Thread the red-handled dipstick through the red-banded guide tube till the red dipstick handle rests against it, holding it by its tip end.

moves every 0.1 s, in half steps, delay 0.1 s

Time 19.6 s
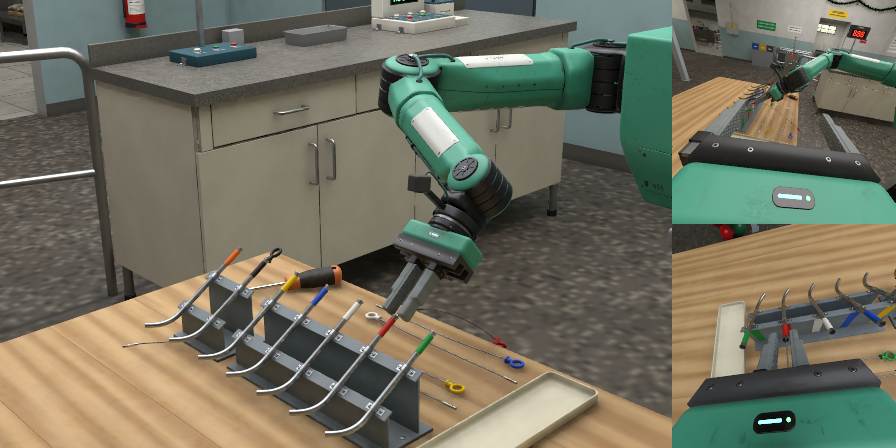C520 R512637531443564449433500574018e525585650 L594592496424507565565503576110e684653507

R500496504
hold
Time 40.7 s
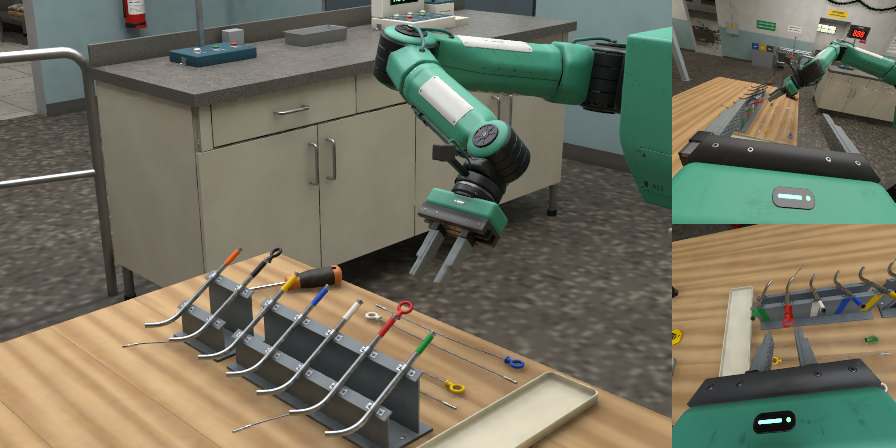C520 R524628542450568447427500569042e524573657 L594592496424507565565503576110e684653507

R541438542508500491530e507452520
R531450533508500492500
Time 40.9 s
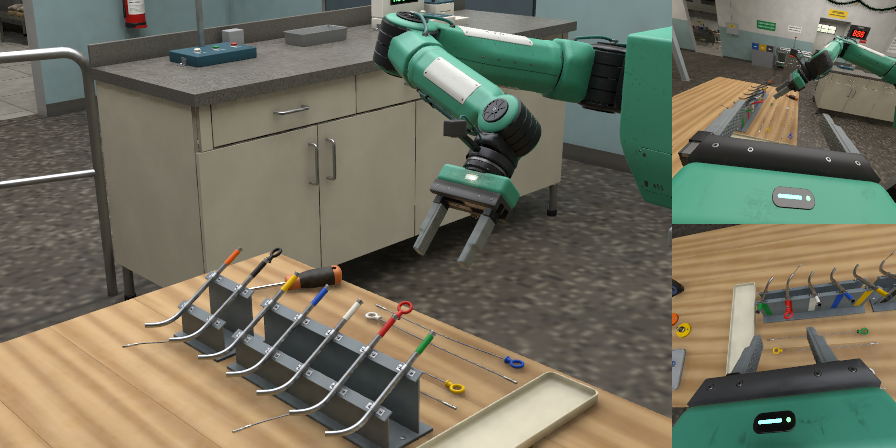C520 R529621546452571449427500569076e524568660 L594592496424507565565503576110e684653507

R523466523506500496500
R512482512503500497500
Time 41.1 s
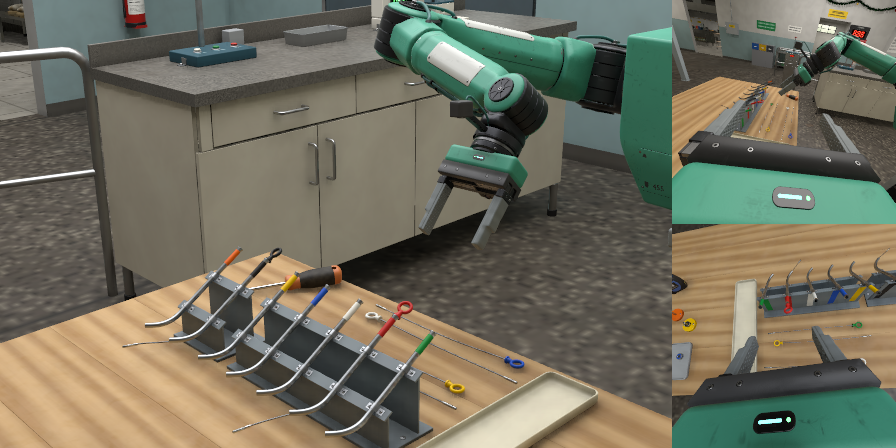C520 R532616549454574451427500568080e524564663 L594592496424507565565503576110e684653507

hold
hold
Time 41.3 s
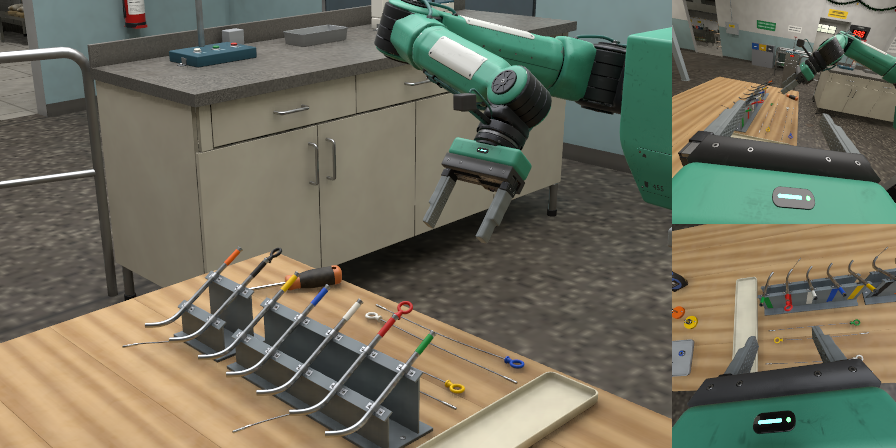C520 R533615550454574451427500568080e525562663 L594592496424507565565503576110e684653507

hold
hold
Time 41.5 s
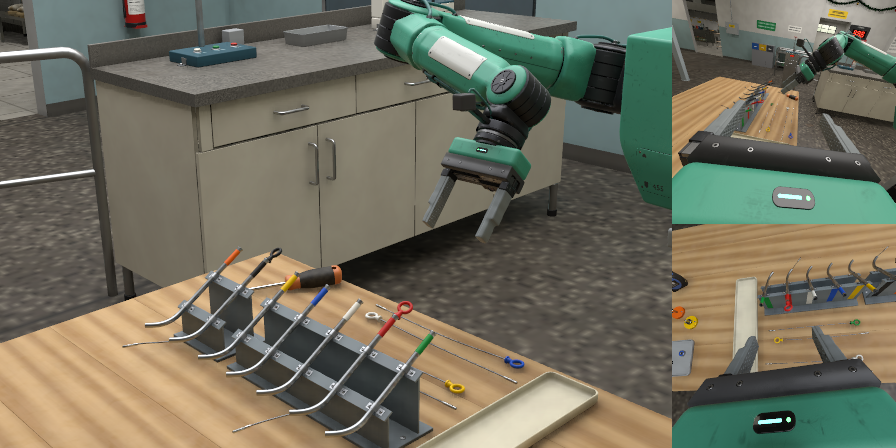C520 R533615550454574451427500569080e525562663 L593592496424507565565503576110e684653507

hold
hold
